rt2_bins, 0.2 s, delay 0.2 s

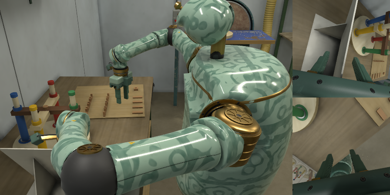R 382 -371 211, 0 1 -100, -48 -88 -1, 44. L 506 67 235, 42 -45 -79, 2 -87 50, 60. Base. Camera 187 724 769, 7 -89 -45, -100 -7 -2

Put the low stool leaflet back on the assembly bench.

0 128 128 128 128 128 128 152 128 127 128 128 128 128 116 128 128 128
